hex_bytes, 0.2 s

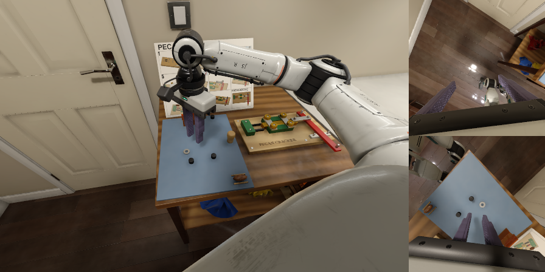R -31 361 352, 1 100 0, -72 0 70, 32. L -440 254 -11, 0 100 0, 66 0 75, 128. Base. Head -29 46. Camera 444, 0 72 70, 100 0 0

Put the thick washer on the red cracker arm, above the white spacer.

91389588E7FE8067E5BF6800800800800800800000800800800800800
